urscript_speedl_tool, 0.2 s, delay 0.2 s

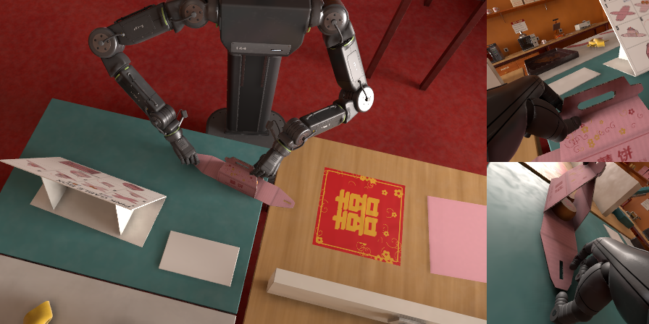R -129 1332 657, 9 99 -8, 66 -12 -74, 22, tips 13 15 90, 13 64 92, 5 36 63, -8 34 56, -18 33 50. L 92 1224 561, -49 87 -3, 36 24 90, 0, tips 18 -35 102, 14 -46 105, 5 -38 52, -9 -36 47, -18 -35 42. Base. Camera 1332, 4 90 44, 100 -5 0

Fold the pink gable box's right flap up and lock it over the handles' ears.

speedl(in_tool([0.000, 0.000, 0.000, 0.00, 0.00, 0.00]), a=5) # right
rq_move(182) # right
set_thumb([0.000, 0.000, 0.000]) # right
set_index([0.000, 0.000, 0.000]) # right
set_middle([0.000, 0.000, 0.000]) # right
set_ring([0.000, 0.000, 0.000]) # right
set_little([0.000, 0.000, 0.000]) # right
speedl(in_tool([0.000, 0.000, 0.000, 0.00, 0.00, 0.00]), a=5) # left
rq_move(255) # left
set_thumb([0.000, 0.000, 0.000]) # left
set_index([0.000, 0.000, 0.000]) # left
set_middle([0.000, 0.000, 0.000]) # left
set_ring([0.000, 0.000, 0.000]) # left
set_little([0.000, 0.000, 0.000]) # left
set_base([0.000, 0.000, 0.00])
